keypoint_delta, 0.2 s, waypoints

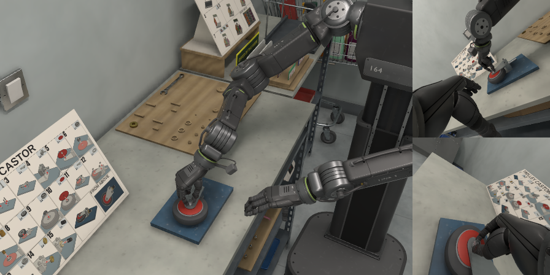R -45 866 846, 0 100 0, -90 0 -44, 1, tips 13 29 105, 15 49 106, 6 37 59, -8 34 53, -18 34 48. L 152 822 761, -29 96 3, 95 29 -11, 81, tips 13 10 103, 18 -89 104, 3 -90 105, -11 -90 102, -24 -88 86. Base. Camera 938, 0 61 79, 100 0 0

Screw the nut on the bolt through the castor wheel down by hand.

R500500500504500501496500497t501497500i498501500m500500500r500500500l500500500 L500500500 B500500500
